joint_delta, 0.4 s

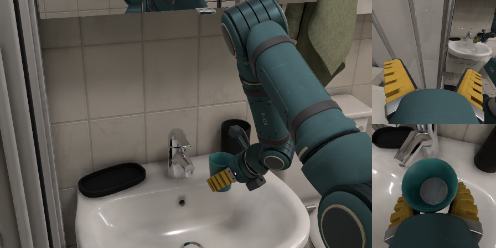R joints 78 38 -30 114 128 54 28, 48 -716 903, 38 -63 -68, -86 -51 0, 54. L joints 11 28 -4 117 70 69 25, 502 104 1145, 15 -97 -18, -98 -12 -14, 87. Torso joints 176. Camera 444 229 1564, -27 -85 -45, -96 29 1

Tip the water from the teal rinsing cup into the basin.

R453485509580508536409490 L500500500500500500500501
